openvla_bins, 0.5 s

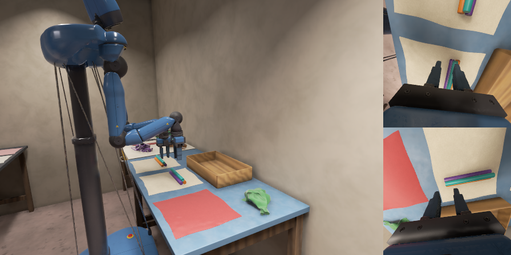R -78 168 1225, 4 98 17, -40 -14 90, 32. L -175 188 1412, 4 98 17, 91 -10 40, 30. Base. Camera 541, -4 -98 -17

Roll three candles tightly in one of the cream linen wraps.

128 128 128 128 128 128 88 128 128 128 128 128 128 82 122 146 128
